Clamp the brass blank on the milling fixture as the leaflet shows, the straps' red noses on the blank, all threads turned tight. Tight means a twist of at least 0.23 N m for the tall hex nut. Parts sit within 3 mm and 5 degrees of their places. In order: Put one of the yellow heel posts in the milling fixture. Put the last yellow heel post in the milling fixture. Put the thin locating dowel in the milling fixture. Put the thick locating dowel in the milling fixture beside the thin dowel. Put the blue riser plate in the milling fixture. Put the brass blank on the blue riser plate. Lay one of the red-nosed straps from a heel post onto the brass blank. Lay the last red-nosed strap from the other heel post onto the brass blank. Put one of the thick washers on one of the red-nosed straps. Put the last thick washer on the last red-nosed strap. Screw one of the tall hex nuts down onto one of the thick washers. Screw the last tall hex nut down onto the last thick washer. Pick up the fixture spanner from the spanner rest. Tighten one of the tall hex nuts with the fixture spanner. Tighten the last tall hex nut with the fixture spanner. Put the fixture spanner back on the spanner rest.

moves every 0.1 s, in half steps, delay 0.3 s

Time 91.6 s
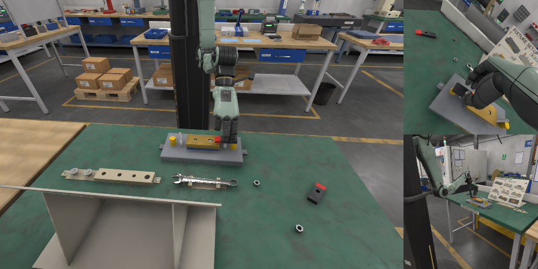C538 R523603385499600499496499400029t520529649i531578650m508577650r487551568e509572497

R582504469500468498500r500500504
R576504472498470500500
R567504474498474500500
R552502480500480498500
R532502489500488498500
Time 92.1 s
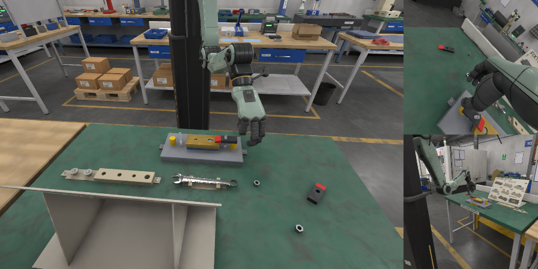C538 R542601377499600500521500402049t520522649i531590650m508590650r487549578e513568486

R513500494
R502500498
hold
hold
B504500499
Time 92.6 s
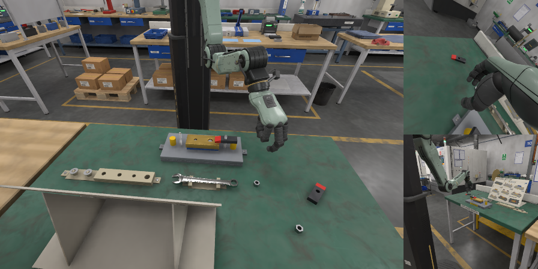C538 R554601373499600500536500407048t520522649i531590650m508590650r487548580e517565480

R500500500500498500500 B515500497
B529500495
B539500493
B541500493
B535500494
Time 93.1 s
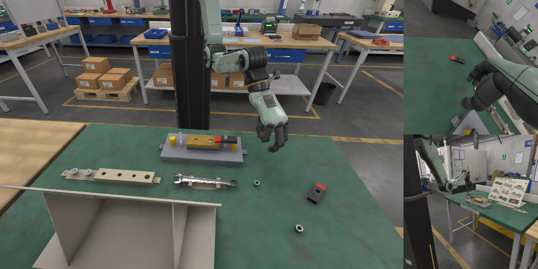C538 R554601371500600499536499407048t520522649i531590650m508590650r487548580e518565477

B524500495
hold
hold
hold
hold
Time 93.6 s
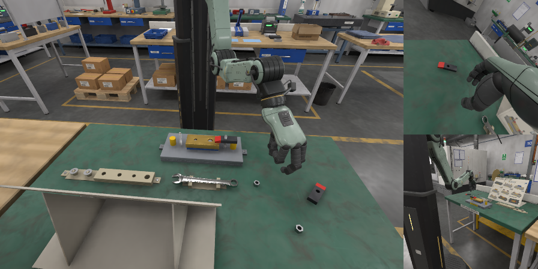C538 R558602351499600500534500406048t520522649i531590650m508590650r487548580e523565459

hold
hold
hold
hold
hold
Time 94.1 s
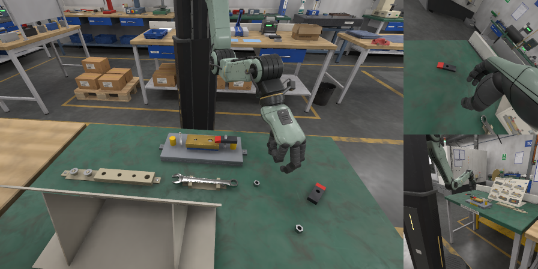C538 R558601351500600499534500406048t520522649i531590650m508590650r487548580e523565459

hold
R505490497500498500500
R511478496500496500500
R526482488500490500500
R546496481500482500500
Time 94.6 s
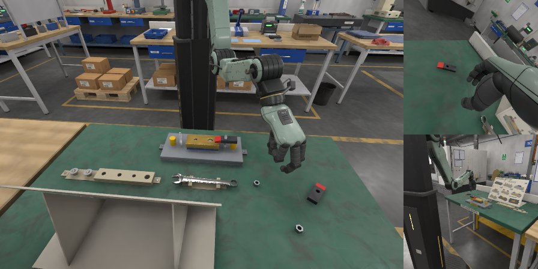C538 R558601351500600499534500406048t520522649i531590650m508590650r487548580e523565459

R565516472500476500500
R576530466500472500500
R578536466500470500500
R576536468500470498500
R565536472500474498500
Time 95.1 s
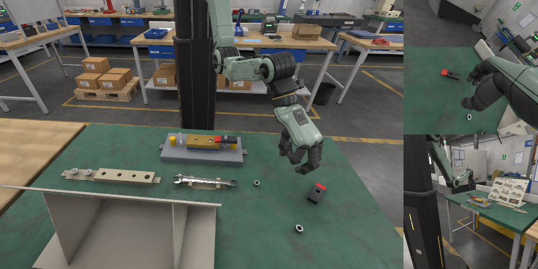C538 R568600347500600499546500411048t520522649i531590650m508590650r487548580e527561452

R556538477498480498500
R539538484498486498500
R520532491498492498500
R507520497
R500508500498500500500
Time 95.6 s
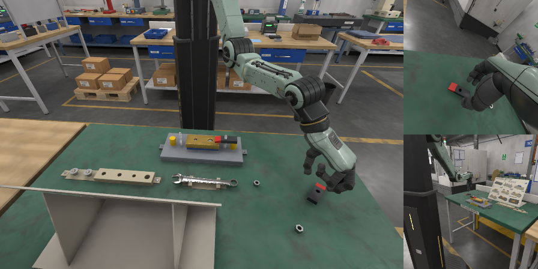C538 R587610338499600501567501426048t520522649i531590650m508590650r487548580e535549438

hold
hold
hold
hold
hold
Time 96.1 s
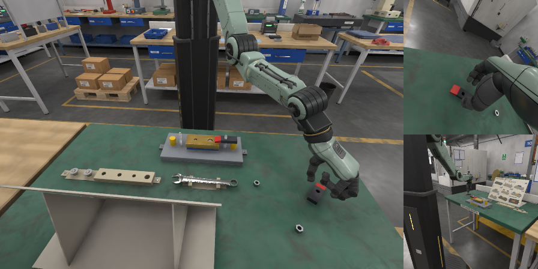C538 R590615337500600500570500428048t520522649i531590650m508590650r487548580e537547436

R500500500
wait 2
R500508500t500502500i500499500m500499500
R500518500t500505500i500495500m500496500
R498528500t500506500i500494500m500495500
R498532502t500505500i500494500m500495500
R500528502t500505500i500494500m500495500
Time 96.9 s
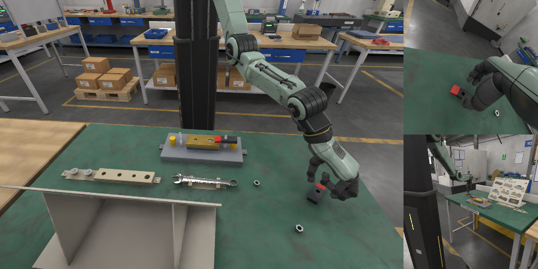C538 R590615337500600500570500428048t520522649i531590650m508590650r487548580e537546436

R500522500t500505500i500494500m500495500
Ri500494500m500495500
Rt499505500i500494500m500495500
R500500502t499500500i500494500m500495500
Ri500494500m500495500
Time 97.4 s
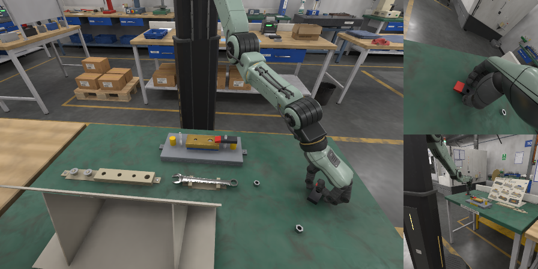C538 R590623337500600500570500428032t520530649i531581650m508582650r487548580e537545434

Ri500499499m500495500
Rt501507498i499498499m500499499
Rt501514497i499496499m499498499r500500497
Rt502519495i499493498m499496497r500500496
Rt502518496i499492498m499494498
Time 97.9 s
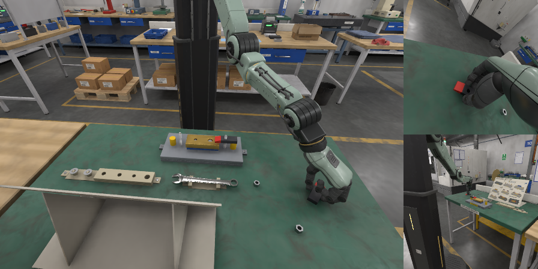C538 R590623337500600500570500428026t519530649i531574650m508575650r487548580e537545434

Ri499491497m500493497r500500497
R500498498500502500500r500500497
R498484500r500500497
R493468503r500501497
R476462512498506500500r500501497
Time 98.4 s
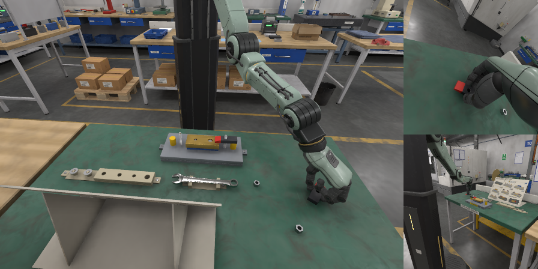C538 R589623337500600500570500428023t519533649i531575650m508576650r487548576e537545434

R456460521500510500500
R443466527500512500500r500501497
R430470531500516498500
R417478539502520500500
R408478542502522500500r500501498
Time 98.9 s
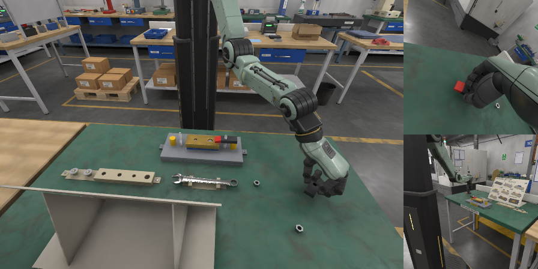C538 R584616340500600500566500425023t519533649i531575650m508576650r487549571e533552441

R404478545502522500500
R404478545502522500500
R404478545502522502500
R402478545502522502500
R404478545502522500500
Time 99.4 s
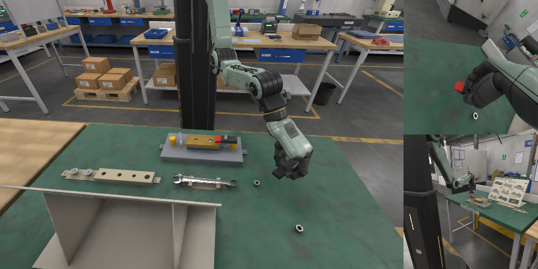C538 R561609351501600499551499414023t519533649i531575650m508576650r487551568e523564458

R404478545502522500500
R402478545502522502500
R402478545502522502500
R402478545502524502500
R404478545502524502500
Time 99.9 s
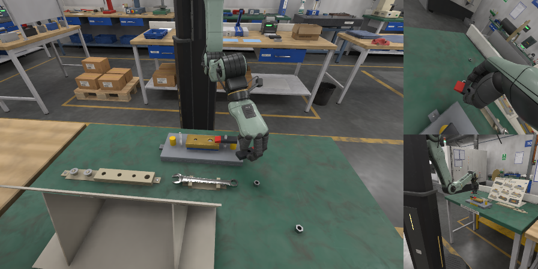C538 R535603364501600499532499405023t519533649i531575650m508576650r487551567e515571474

R404476545502522500500
R402476545500522500500
R402478545500522502500
R404480545502522502500
R406484541502522502500
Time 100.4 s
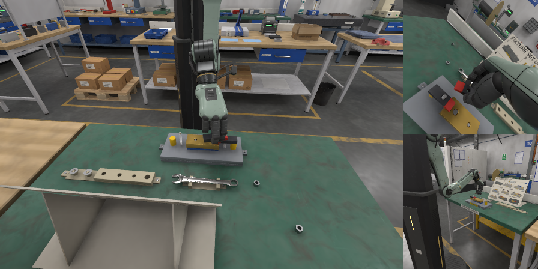C538 R508597377501600499511499401023t519533649i531575650m508576650r487551567e510574485

R421504536502518502500
R443526525502514502500
R469538513
R489534504
R498520502
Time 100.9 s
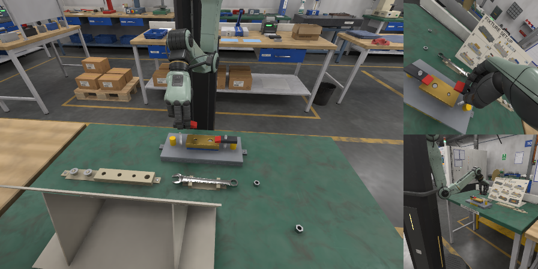C538 R483593388501600498491498400023t519533649i531575650m508576650r487551567e509575492

R500506500
hold
hold
R498506498500502500500
R499512496
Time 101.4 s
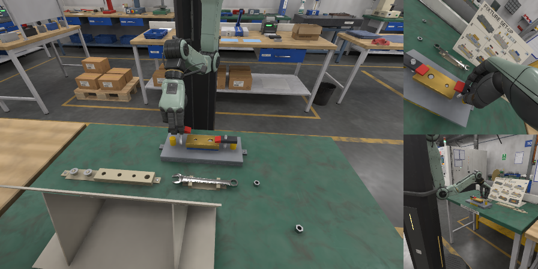C538 R479600390500600499488499401023t519533649i531575650m508576650r487551567e510575495

R500514498
R500514500
R500518502
R500520500
R500522500
